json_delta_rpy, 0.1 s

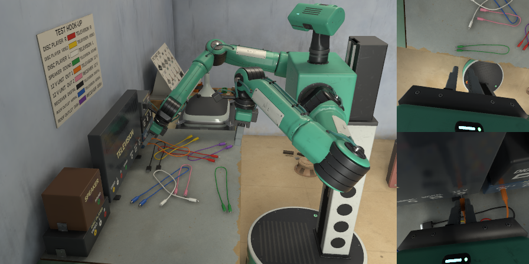R 760 35 70, 58 0 -81, 0 -100 0, 10. L 354 373 272, 14 0 -99, 0 -100 0, 22. Base. Camera 357 1402 809, 11 -89 -44, -99 -11 -2

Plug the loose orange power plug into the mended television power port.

{"right": {"position": {"x": 2.9, "y": -0.2, "z": 0.3}, "grip": 0.00}}
